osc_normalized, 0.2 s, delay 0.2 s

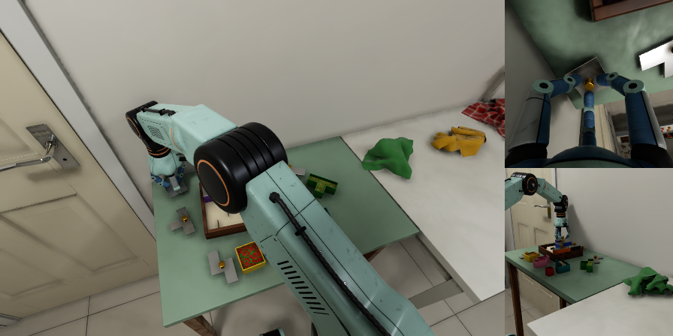R 551 334 28, 0 0 -100, -74 67 0, 27, tips 0 -21 147, 19 11 146, -19 11 146. Base. Camera 53 193 638, 63 -15 -76, -22 -97 0

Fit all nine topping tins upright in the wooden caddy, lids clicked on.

[-0.002, -0.007, -0.007, 0.000, 0.000, 0.000, 0.73, 0.000, 0.031, 0.000, -0.019, -0.013, 0.000, 0.020, -0.012, 0.000, 0.000, 0.000, 0.000]
